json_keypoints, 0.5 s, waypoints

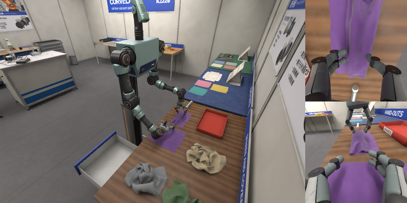R 342 -4 854, 1 95 -31, 100 -1 0, 59, tips 0 -39 146, 12 37 147, -12 38 147. L 367 200 858, 7 0 -100, -100 1 -7, 45, tips 0 32 145, 12 -30 146, -12 -31 146. Base. Camera 721 -871 1716, -45 70 -55, 85 53 -2
{"right": {"points": [341.1, -117.6, 891.1, 302.7, -3.1, 854.0, 382.1, -4.0, 853.9], "thumb": [0.0, -39.0, 145.6], "index": [11.5, 37.4, 146.6], "middle": [-11.5, 37.6, 146.7]}, "left": {"points": [359.0, 199.5, 977.7, 334.3, 200.2, 855.8, 399.3, 199.9, 860.1], "thumb": [0.0, 31.8, 145.4], "index": [11.5, -30.3, 146.3], "middle": [-11.5, -30.7, 146.1]}, "base": [0.0, 0.0, 0.000]}

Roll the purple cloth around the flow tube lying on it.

{"right": {"points": [341.3, -117.6, 891.0, 302.6, -3.0, 853.9, 382.6, -4.0, 853.9], "thumb": [0.0, -38.7, 145.5], "index": [11.5, 37.6, 146.6], "middle": [-11.5, 38.0, 146.8]}, "left": {"points": [366.1, 201.4, 951.1, 342.1, 202.3, 829.0, 407.5, 200.8, 833.7], "thumb": [0.0, 31.9, 145.4], "index": [11.5, -30.6, 146.3], "middle": [-11.5, -30.5, 146.1]}, "base": [0.2, -0.1, 0.000]}
